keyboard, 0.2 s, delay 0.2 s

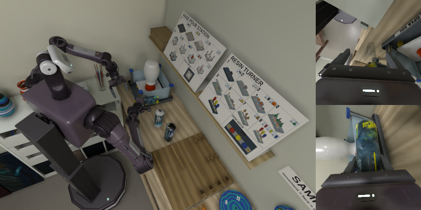R -1 1029 865, 35 44 83, 9 86 -50, 65. L -189 1012 916, 32 86 -39, 68 8 73, 110. Base. Camera 1174, 7 78 63, 100 -9 0

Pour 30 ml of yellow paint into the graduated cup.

R> a1 r6 i1 l4 x10
